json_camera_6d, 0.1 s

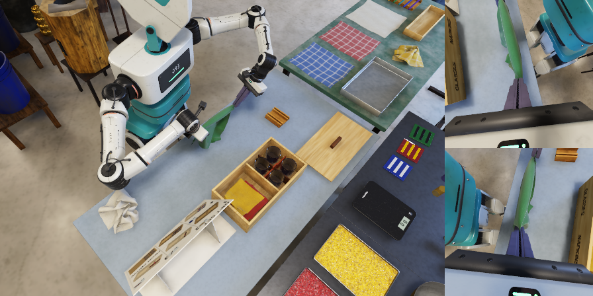R -106 -62 1273, 6 14 99, 75 64 -14, 2. L 66 -208 1375, -45 57 69, -63 -75 20, 2. Base. Camera 1211, 4 -54 -84
{"right": {"position": [-0.106, -0.062, 1.273], "rotation": [0.655, -0.753, 0.064, 0.753, 0.644, -0.136], "gripper": 0.002}, "left": {"position": [0.066, -0.208, 1.375], "rotation": [-0.631, 0.345, -0.695, -0.632, -0.749, 0.202], "gripper": 0.002}, "base": [0.000, 0.000, 0.000]}

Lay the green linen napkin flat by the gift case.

{"right": {"position": [-0.096, -0.044, 1.281], "rotation": [0.656, -0.750, 0.085, 0.753, 0.641, -0.151], "gripper": 0.000}, "left": {"position": [0.077, -0.191, 1.382], "rotation": [-0.644, 0.355, -0.678, -0.639, -0.736, 0.223], "gripper": 0.001}, "base": [0.000, 0.000, 0.000]}
